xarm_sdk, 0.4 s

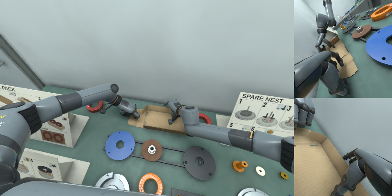R 570 -88 24, 16 6 -99, 91 39 17, 71, tips 17 -13 122, 29 104 124, 6 44 75, -13 40 67. L 515 143 15, 0 -12 -99, 7 99 -12, 23, tips 17 -19 108, 26 -73 109, 6 -44 75, -13 -40 67. Base. Head 6 52. Camera 122 8 718, 61 6 -79, 10 -99 0
right.set_servo_cartesian([570.1, -88.5, 24.3, 170.2, 0.5, 113.0])
right.set_gripper_position(629)
right.move_thumb(16.7, -13.3, 121.7)
right.move_index(28.9, 104.4, 124.0)
right.move_middle(5.6, 44.0, 74.9)
right.move_ring(-13.1, 40.2, 66.5)
left.set_servo_cartesian([514.7, 143.2, 14.7, -172.9, 0.4, 175.9])
left.set_gripper_position(206)
left.move_thumb(17.3, -18.7, 107.7)
left.move_index(26.4, -73.1, 108.9)
left.move_middle(5.6, -43.8, 75.4)
left.move_ring(-13.1, -40.4, 66.8)
base.move(0.0, 0.0, 0.0)
head.move(5.9, 52.1)

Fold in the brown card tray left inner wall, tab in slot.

right.set_servo_cartesian([570.5, -88.5, 14.7, 168.3, 0.4, 112.9])
right.set_gripper_position(492)
right.move_thumb(20.7, -4.4, 124.7)
right.move_index(29.5, 105.8, 123.9)
right.move_middle(5.6, 43.0, 74.9)
right.move_ring(-13.3, 40.4, 66.0)
left.set_servo_cartesian([517.2, 142.9, 2.4, -171.9, 0.2, 175.9])
left.set_gripper_position(197)
left.move_thumb(17.2, -19.0, 107.7)
left.move_index(26.5, -73.1, 109.3)
left.move_middle(5.6, -44.5, 74.9)
left.move_ring(-13.2, -39.8, 66.7)
head.move(5.8, 51.9)
